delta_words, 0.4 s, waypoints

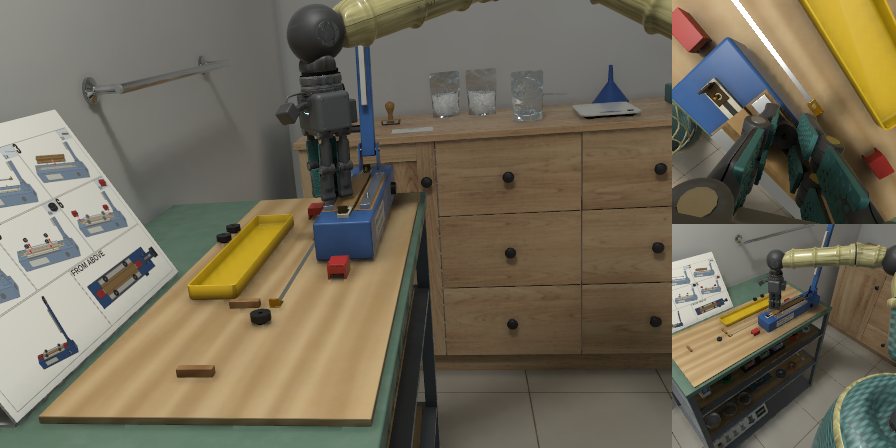R -31 249 1087, 0 100 1, -43 0 90, 21. Base. Camera 353, -3 28 96, 100 10 0

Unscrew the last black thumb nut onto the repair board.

R near 1 tipnear 1 ccw 49 close 8 B500500500
